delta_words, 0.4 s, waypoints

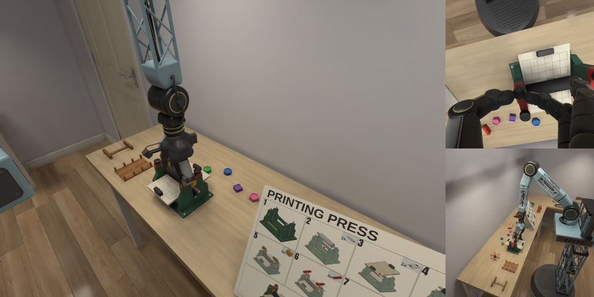R -150 494 560, 0 100 0, -51 0 86, 16, tips 0 -22 158, 30 103 173, 0 17 160, -30 103 173. Base. Camera 640, -2 56 83, 100 3 0

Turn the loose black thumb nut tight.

R right 1 near 1 cw 55 close 15t500508496i500494502m500489494r500492503
